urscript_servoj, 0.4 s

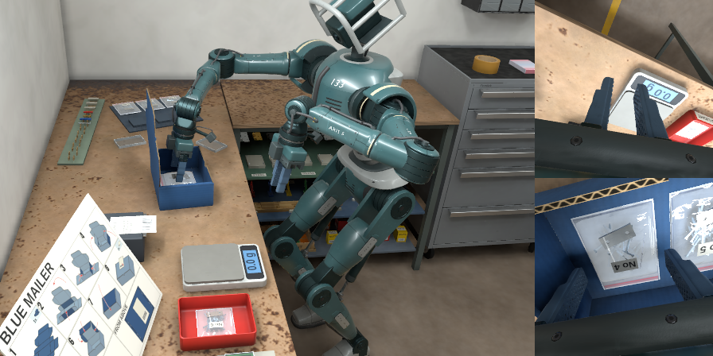R joints 90 21 -99 77 83 -77 64, 567 -90 36, 17 -2 -98, 11 99 0, 88. L joints 103 71 -88 123 93 -93 52, 403 290 171, 20 0 -98, 1 100 0, 24. Torso joints 314. Base. Camera 968 1421 913, -37 -78 -50, -92 39 6
servoj([1.5736, 0.3587, -1.7332, 1.3353, 1.4505, -1.3380, 1.1180]) # right
rq_move(51) # right
servoj([1.8062, 1.2313, -1.5299, 2.1411, 1.6182, -1.6215, 0.9022]) # left
rq_move(198) # left
set_torso([0.314])
set_base([0.000, 0.000, 0.0000])

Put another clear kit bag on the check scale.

servoj([1.7157, 0.4188, -1.6663, 1.4475, 1.5428, -1.4829, 1.1659]) # right
servoj([1.8011, 1.2324, -1.5335, 2.1439, 1.6121, -1.6153, 0.9034]) # left
set_torso([0.317])
set_base([0.000, 0.000, 0.0001])
